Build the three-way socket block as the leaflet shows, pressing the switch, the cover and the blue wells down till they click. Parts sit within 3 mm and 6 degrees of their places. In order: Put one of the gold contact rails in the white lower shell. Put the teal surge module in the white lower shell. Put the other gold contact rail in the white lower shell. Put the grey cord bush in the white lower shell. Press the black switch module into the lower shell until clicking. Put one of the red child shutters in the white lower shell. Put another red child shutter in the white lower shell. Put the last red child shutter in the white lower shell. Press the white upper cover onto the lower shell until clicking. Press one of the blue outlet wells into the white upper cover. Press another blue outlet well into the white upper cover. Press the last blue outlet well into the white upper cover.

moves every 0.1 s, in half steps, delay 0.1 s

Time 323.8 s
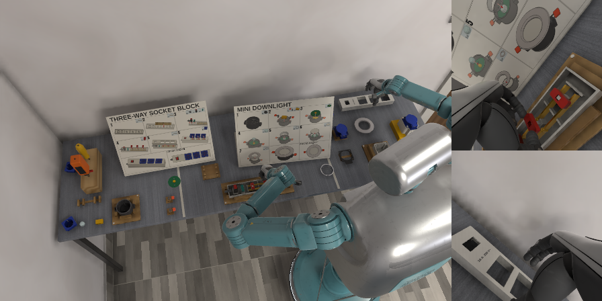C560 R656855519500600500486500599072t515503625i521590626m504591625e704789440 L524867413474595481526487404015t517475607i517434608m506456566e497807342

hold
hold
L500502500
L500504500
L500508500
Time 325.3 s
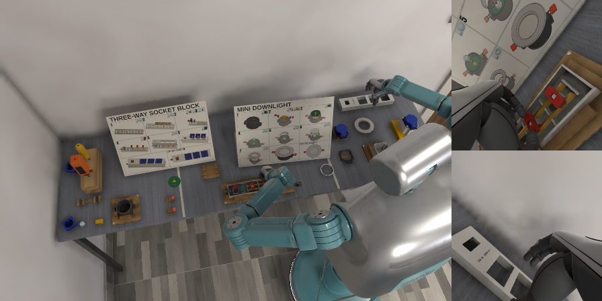C560 R656855519500600500486500599072t515503625i521590626m504591625e704789440 L524870413474595481526488404015t517475607i517434608m506456566e498808342

Lt500503500i500497500
Lt499505500i499494500m500500502
Lt499505500i499493500m500501505
Lm500500506
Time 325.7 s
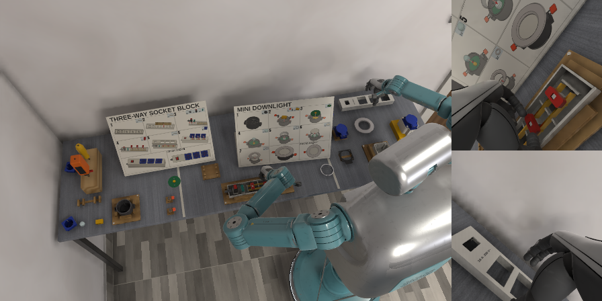C560 R656855519500600500486500599072t515503625i521590626m504591625e704789440 L524870413474595481526488404020t517478607i517430608m506456567e498808342

Lm500500505
hold
L500482500m500500502
L500450500
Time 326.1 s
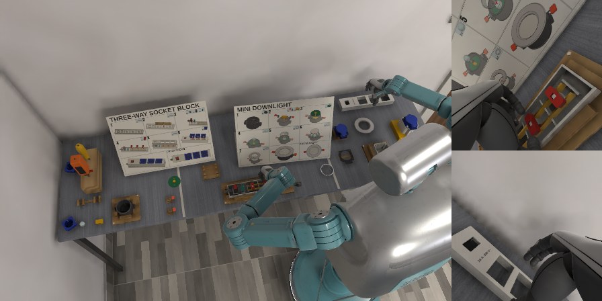C560 R656855519500600500486500599072t515503625i521590626m504591625e704789440 L524870413474595481526488404026t516481607i516425608m506456573e498808342

L483432489503496499500
L453432470507486497500
L428446453510478495500
L414462442512476496500e466424413
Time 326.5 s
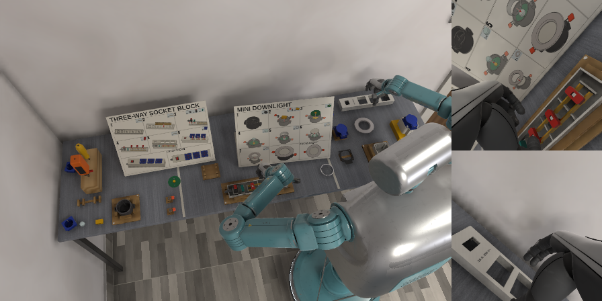C560 R656855519500600500486500599072t515503625i521590626m504591625e704789440 L519857410476595482530490405026t516481607i516425608m506456574e493802337

L407474437510476495500
L403480437510476495500
L403482437512476493500
L403484437512474493500
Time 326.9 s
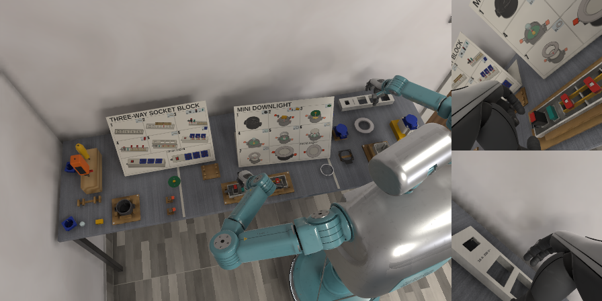C560 R656855519500600500486500599072t515503625i521590626m504591625e704789440 L500851398482598487546496411026t516481607i516425608m506456574e488785318

L404484435510474495500
L404484435509474494500
L403484437509476494500
L404484438510476492500
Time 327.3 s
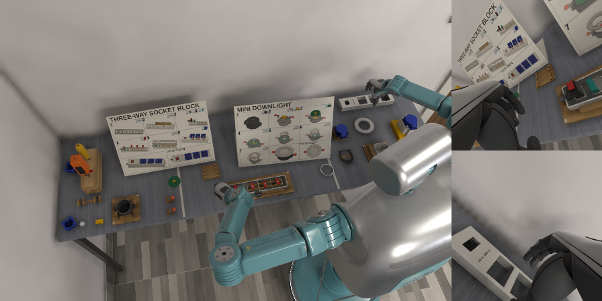C560 R656855519500600500486500599072t515503625i521590626m504591625e704789440 L479847384489599492562500422026t516481607i516425608m506456574e489766304

L405486436510474492500
L405486436507474493500
L411486442507476493500
L424486451506480494500e508484491
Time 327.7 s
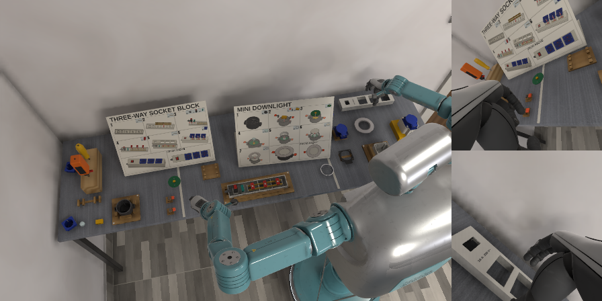C560 R656855519500600500486500599072t515503625i521590626m504591625e704789440 L461844373496600497574501433026t516481607i516425608m506456574e493754298

L448490466503488495500e504494493
L477496485501494498500e501498498
hold
hold
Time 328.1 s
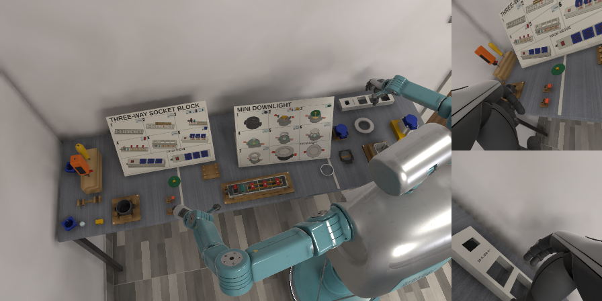C560 R656855519500600500486500599072t515503625i521590626m504591625e704789440 L446842364500600500582500443026t516481607i516425608m506456574e494751297

hold
R498520511
R496540521500498500500
R494548520500496500500
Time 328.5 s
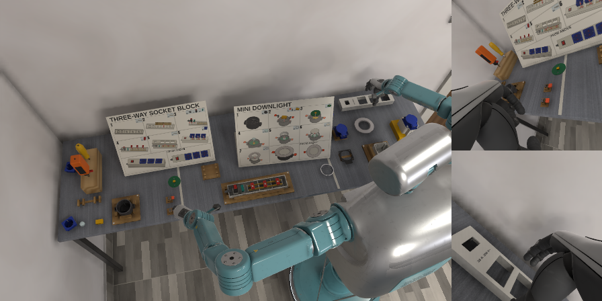C560 R656857520500600500486500599072t515503625i521590626m504591625e703790440 L447842364500600500582500443026t516481607i516425608m506456574e494752297

R496544514
R498538506
R499530502
R500516500
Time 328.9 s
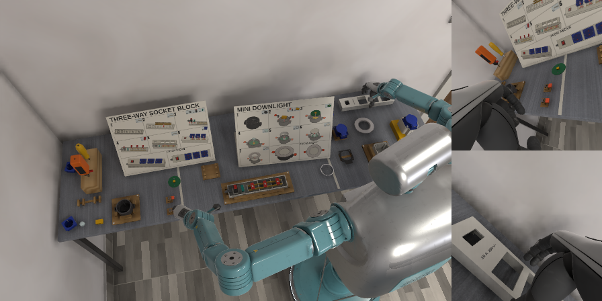C560 R655867523500600500485500599072t515503625i521590626m504591625e697794441 L447842364500600500582500443026t516481607i516425608m506456574e494752297

hold
hold
hold
Lt500500501i500499502m500500501
Lt501504508i500493510m499499512
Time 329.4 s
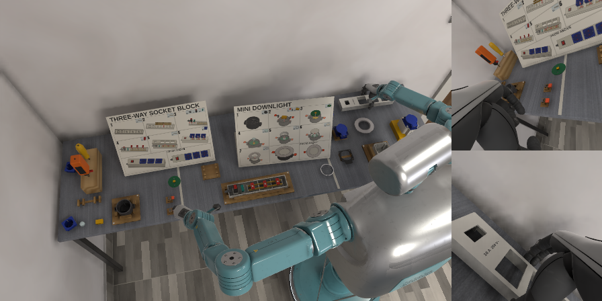C560 R655869523500600500485500599072t515503625i521590626m504591625e696795441 L447842364500600500582500443026t516481607i516425608m506456574e494752297

Lt502514515i501481516m498486534
Lt502524515i503476513m498463546
Lt499525508i505482506m499443536
Lm500452516
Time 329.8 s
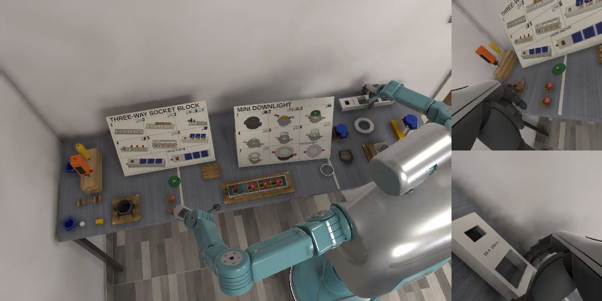C560 R655869523500600500485500599072t515503625i521590626m504591625e696795441 L447842364500600500582500443068t518500624i518401624m504434618e494752297

Lt497508499i502495500m500472502
Lm500489499
hold
Rt500502500i500496500m500495500
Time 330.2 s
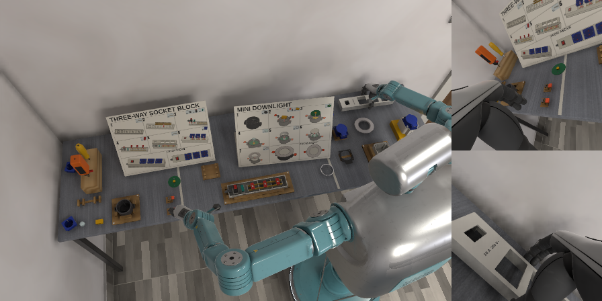C560 R655869523500600500485500599072t515503625i521590626m504591625e696795441 L447842364500600500582500443096t515512623i521395625m504394625e494752297

hold
Rt500502500i500496500m500495500
Rt500503500i500496500m500495500
Ri500496500m500495500
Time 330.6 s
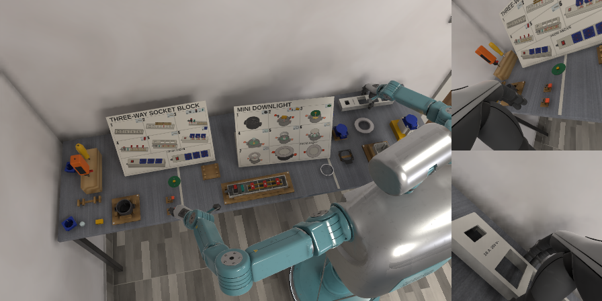C560 R655869523500600500485500599066t515505625i521586626m504585625e696795441 L447842364500600500582500443096t515512623i521396625m504394625e494752297

Ri500496500m500495500
Rt500503500i500496500m500495500
Ri500495500m500495500
Rt500503500i500495500m500495500
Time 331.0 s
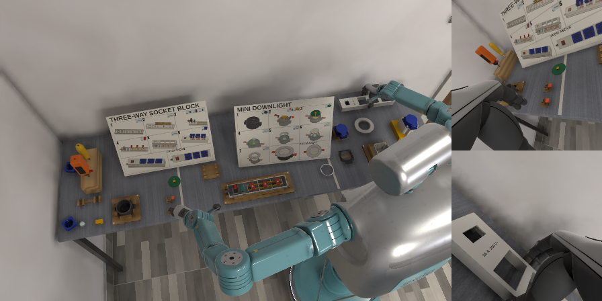C560 R655869523500600500485500599058t515507625i521581626m504580625e696795441 L447842364500600500582500443096t515512623i521396625m504394625e494752297

Rt500503500i500495500m500495500
Rt500498500i500494500m500500499
Rt500506499i500496499m500498499
Rt501522497i500488497m500493498
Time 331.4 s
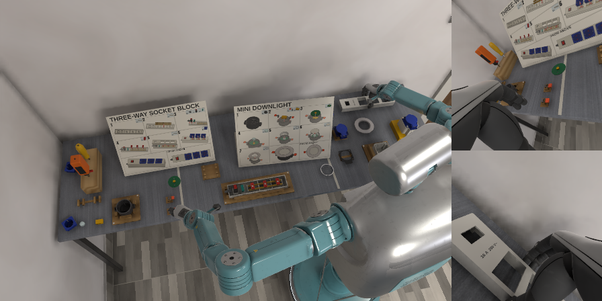C560 R655869523500600500485500599054t515507625i521576626m504577625e696795441 L447842364500600500582500443096t515512623i521396625m504394625e494752297

Rt502538492i499480494m500488497
R500480500500498500500t503539491i499476494m500487497
R500446500500496500500t503541490i499473493m500484496
R501416491500492500500
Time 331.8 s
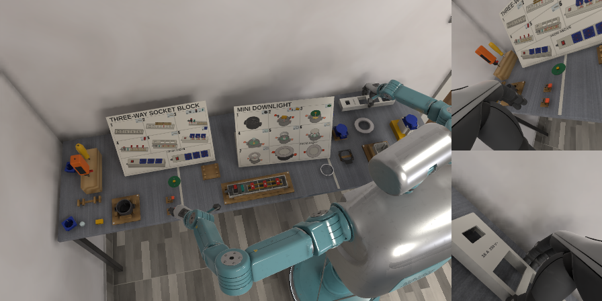C560 R655866523500600500484500599050t515511624i520575625m504576625e697795441 L447842364500600500582500443096t515512623i521396625m504394625e494752297

R501396477500486500500
R504392457500480500500t503541489e566446486
R504398438500478500500e570446476
R505410422497478501500
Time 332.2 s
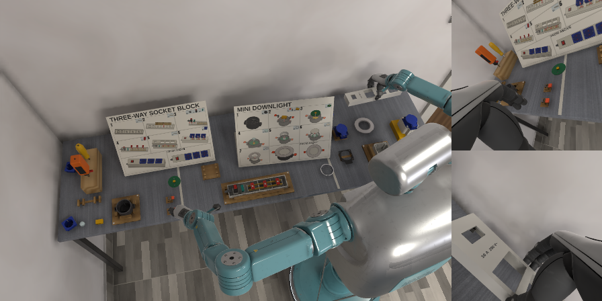C560 R656844516500600501472499596049t515510624i520575625m503575625e708785439 L447842364500600500582500443096t515512623i521396625m504394625e494752297

R506420413497478501500
R507428404497478501500
R508434400498478499500
R506442406500478500500
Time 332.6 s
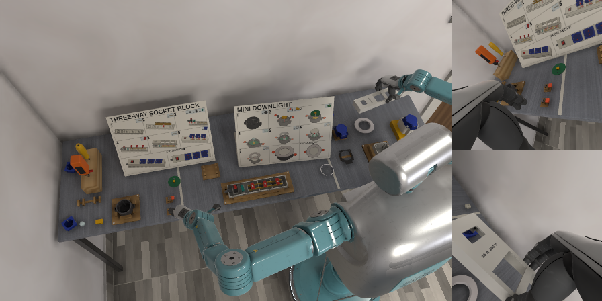C560 R657827497500600501457500590049t515510624i520575625m503575625e723777430 L447842364500600500582500443096t515512623i521396625m504394625e494752297

R506452418499482502500
R504468443497488501500
R503486473
hold
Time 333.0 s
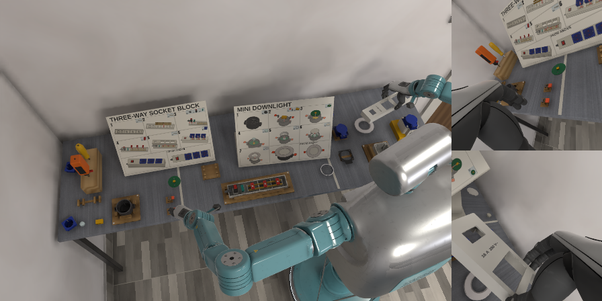C560 R658818482500600501447499585049t515510624i520575625m503575625e731772421 L447842364500600500582500443096t515512623i521396625m504394625e494752297

hold
hold
hold
B500502499
B500508498
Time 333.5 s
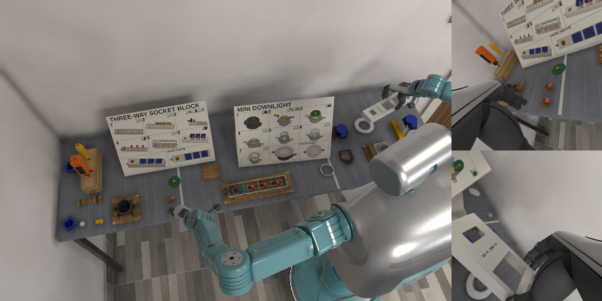C560 R658818482500600500447500585049t515510624i520575625m503575625e732771421 L447842364500600500582500443096t515512623i521396625m504394625e494752297

B500515496
B500523494
R497498498 B499530493
B499537491
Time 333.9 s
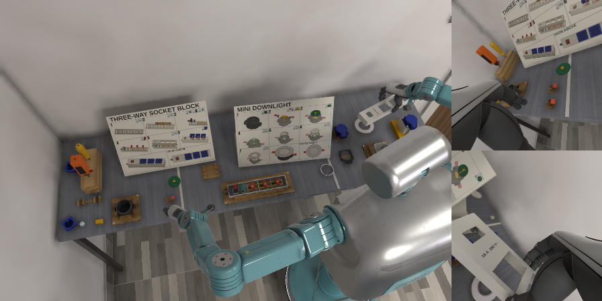C560 R653818478500600500449500586049t515510624i520575625m503575625e727771417 L440842364500600500581500442096t515512623i521396625m504394625e487752296

B500543489
Rt502541489 B500549487
B500554486
B500558485
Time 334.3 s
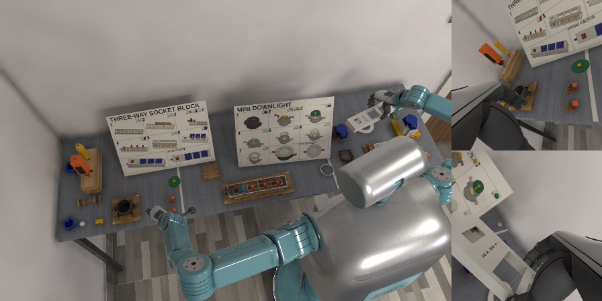C560 R639818470500600500452500588049t515510624i520575625m503575625e712771407 L422842363500600500579500439096t515512623i521396625m504394625e469752294

B499561484
B499564483
B500567483
B500569483
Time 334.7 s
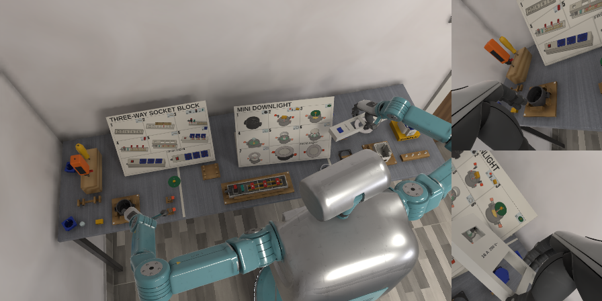C560 R620818458500600500456500590049t515511624i520575625m503575625e690771392 L398842362500600500576500435096t515512623i521396625m504394625e441752291

B500569482
B500569482
B500568483
B500566483
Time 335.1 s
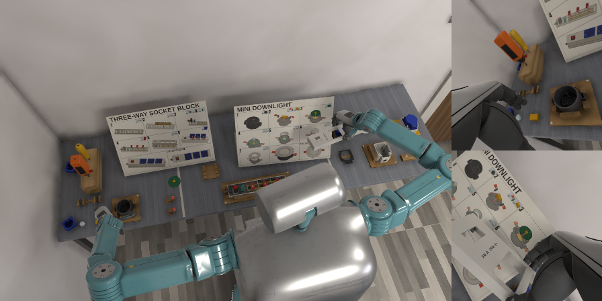C560 R600818448500600500461500592049t515511624i520575625m503575625e664771376 L373842363500600500573500431096t515512623i521396625m504394625e410752290

B500563484
B499559485
B499555485
B500551486
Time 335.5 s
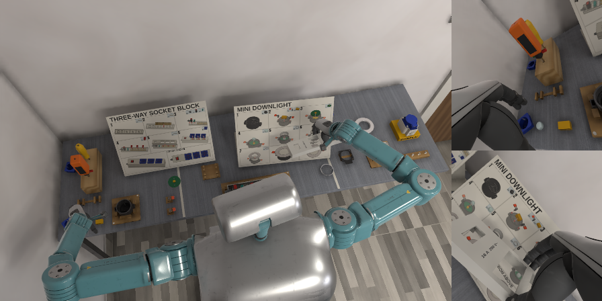C560 R576818437500600500466500594049t515511624i520575625m503575625e639771364 L345842365500600500569500427096t515512623i521396625m504394625e381752290

B500546488
B500540490
B499533492
B499526494
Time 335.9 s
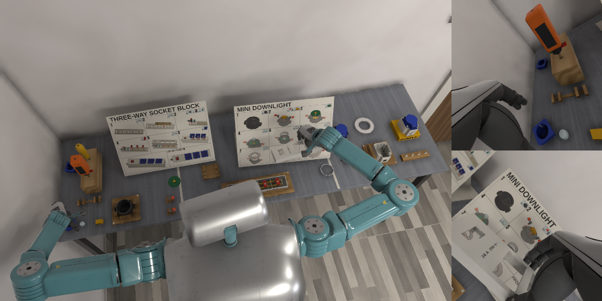C560 R562818431500600500469500595049t515511624i520575625m503575625e620771355 L328842368500600500566500425096t515512623i521396625m504394625e360752292

Rt501541490m501484495 B500519495
B500511497
B500504499
hold
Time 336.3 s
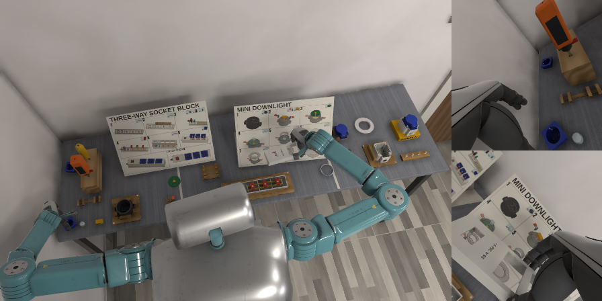C560 R556818429500600500471500596049t514510624i520575625m504575625e612771352 L322842369500600500565500424096t515512623i521396625m504394625e351752292

hold
hold
hold
R500500500
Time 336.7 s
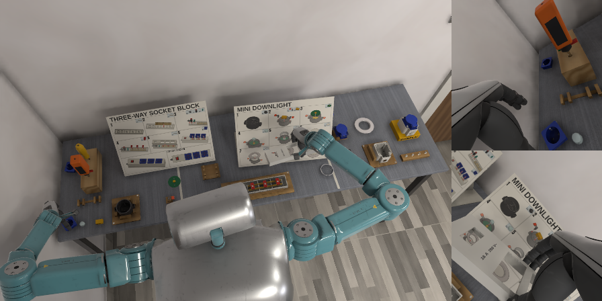C560 R556818429500600500471500596049t513510624i520574625m504575625e612771352 L322842369500600500565500424096t515512623i521396625m504394625e351752292

hold
Rt504541490i500475493
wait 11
Rt505541490
hold
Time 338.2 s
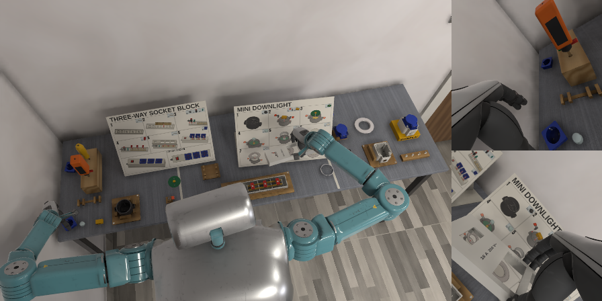C560 R556818429500600500471500596049t514510624i521574625m504575625e612771352 L322842369500600500565500424096t515512623i521396625m504394625e351752292

hold
hold
hold
R473516487500502500500 L502530494t500491501i500504500m500504500
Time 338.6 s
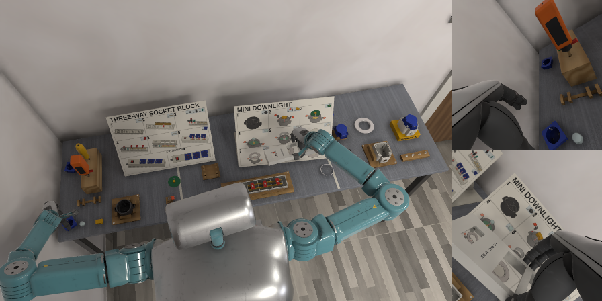C560 R556818429500600500471500596049t515510625i521574625m504575625e612771352 L322842369500600500565500424096t515512623i521396625m504394625e351752292

R446534474500504500500 L501560490t500486501i500509500m500510500
R423548464500504500500 L501574490500498500500t500485501i500510500m500513500
R414556461500506500500 L501568490t500488500i501507499m500512500
R411562458500506500500 L503540492t500494500i501508499m500511500
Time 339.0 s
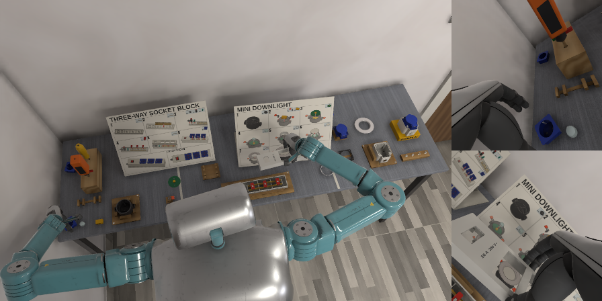C560 R549823426500600500473500596049t515510625i521574625m504575625e610775356 L322850367500600500565500424084t515502624i521404626m504400625e349757294

R413564458500506500500 L501514496t500496500i500504500m500505500
R418570460499506502500 Li500504500m500504500
R425574465499506502500e451556541 L500500500t500495500m500501500
R446574474500506500500e457550528 Lt500499500i500502500m500502500
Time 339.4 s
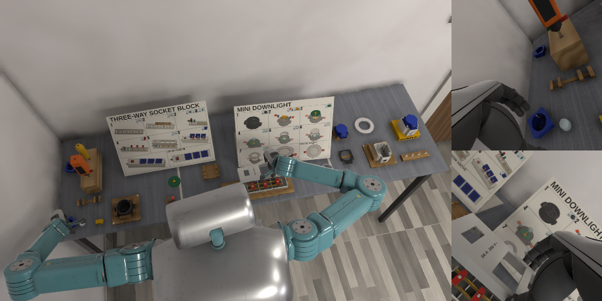C560 R529837417500600500477500597049t516510625i521574625m504575625e602786366 L323858366500600500566500425066t515493624i521412625m504412625e349760295

R465566484500504500500e468542515
R484540492 Lt500502500
R495514496
hold
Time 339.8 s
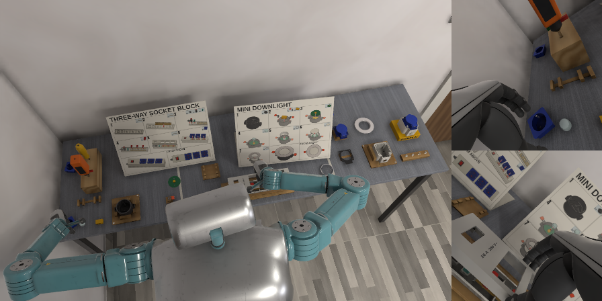C560 R519852413500600500481500598049t516510625i521574625m504575625e595794370 L323858366500600500566500425062t515491624i521414625m504414625e349760295

hold
R497504501
R492510504
R493526502
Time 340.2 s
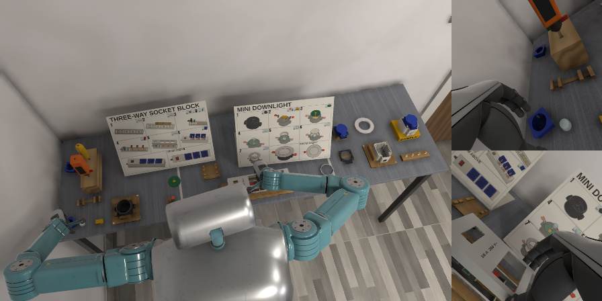C560 R518853412500600500480500598049t516510625i521574625m504575625e594795370 L323857366500600500566500425063t515492624i521414625m504414625e349760295

R497540501
R500536500
R500522500
R500512500
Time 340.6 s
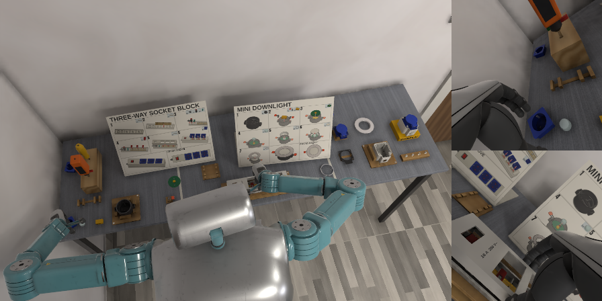C560 R518860413500600500480500598049t516510625i521574625m504575625e593798370 L323857366500600500566500425063t515492624i521414625m504414625e349760295

R500510500
R500510500
R500510500
hold
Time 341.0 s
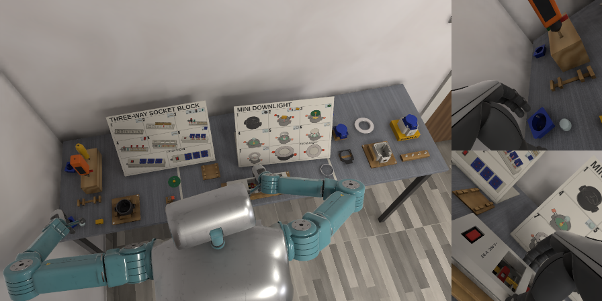C560 R518862413500600500480500598049t516510625i521574625m504575625e592799369 L323857366500600500566500425063t515492624i521414625m504414625e349760295

hold
Rt502542489m501484494
hold
R500502500
R500506500
R500510500
R500516500
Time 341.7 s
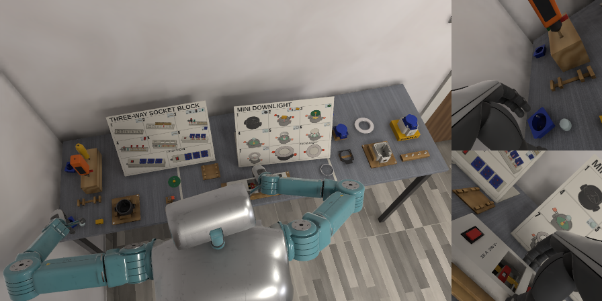C560 R517863413500600500480500598049t515510625i521574625m505574625e592800369 L323857366500600500566500425063t515492624i521414625m504414625e349760295

R500520500
R501524498
R503528499t503542489i499475492m500486496
R503528499
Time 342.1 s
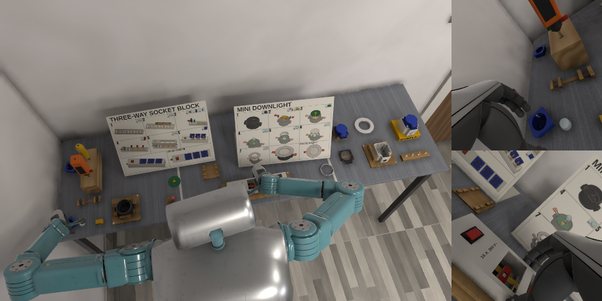C560 R517864413499600501481499598049t515509624i521573625m505573624e592800369 L323857366500600500566500425063t515492624i521414625m504414625e349760295

hold
hold
R503514497t502523498i500488498m500494499 L495500503
R503504497t500501500i500500501m500500501 L491500501
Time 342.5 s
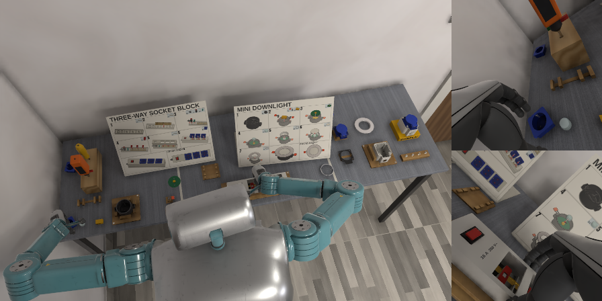C560 R517864413499600500480500598049t515508624i520573625m504573624e592800369 L322858366500600500566500425063t515492624i521414625m504414625e349760295

R501502496t500499500i500501500m500501500 L493500502500502500500
Rt500499500i500501500m500501500
Rt500498500i500501499m500501499 L500498500500500500500
Rt500498500i500502500m500502500 L500500500
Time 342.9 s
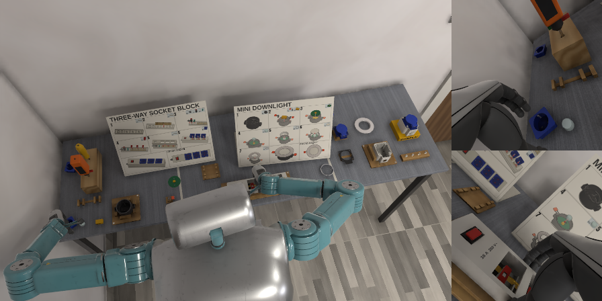C560 R517863413500600500480500598054t515506624i520576625m504575625e592800369 L321858366500600500565500424063t515492624i521414625m504414625e349760295

Rt500495500i500510500m500511500
Rt500498500i500513500m500513500
Rt500501500i501509500m500509500
R500494500i501503500
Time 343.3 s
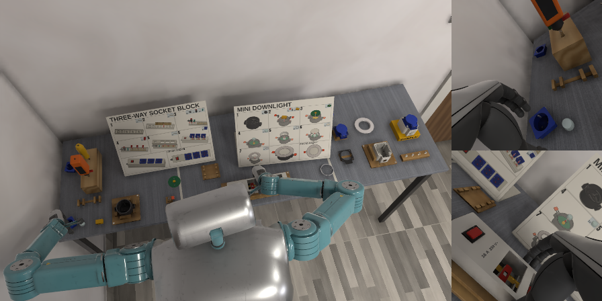C560 R517864413500600500480500598067t515503624i520584625m504585625e592800369 L321858366500600500565500424063t515492624i521414625m504414625e349760295

R500466500t500503500e506478508
R504434501500498500500
R525412500500492500500
R547404499500484500500
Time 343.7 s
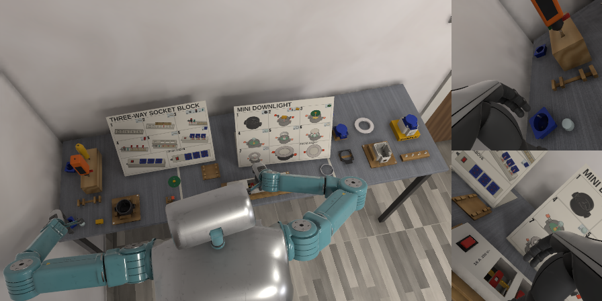C560 R518854413500600500479500598067t515506624i521588625m504588625e594796370 L321858366500600500566500424063t515492624i521414625m504414625e349760295

R562404497500480500500
R571408496500480500500
R575412495500480500500
R575416495498480499500
